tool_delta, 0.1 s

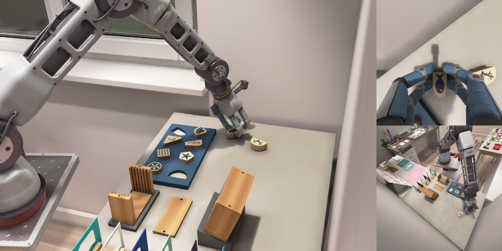R 113 752 1180, 31 93 21, 56 0 -83, 18, tips 19 -18 146, 18 16 145, -18 22 146, -18 -20 147. Base. Camera 785, -3 53 85, 100 6 0

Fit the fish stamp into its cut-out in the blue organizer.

R502498489500501497504t500499501i500504501m500497500r500501500 B500500500
